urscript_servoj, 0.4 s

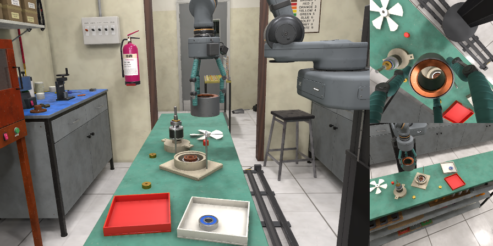R joints 18 -11 10 138 -9 37 -102, 445 -79 1065, 0 0 -100, -100 9 0, 94. Torso joints 885. Base. Camera 458 898 1232, 6 -97 -24, -100 -5 -3
servoj([0.3163, -0.1884, 0.1742, 2.4098, -0.1619, 0.6469, -1.7778])
rq_move(68)
set_torso([0.885])
set_base([0.000, 0.000, 0.0000])

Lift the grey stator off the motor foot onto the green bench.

servoj([0.4516, -0.1508, 0.3773, 2.5585, -0.0812, 0.2438, -1.8211])
rq_move(85)
set_base([0.000, 0.000, 0.0002])
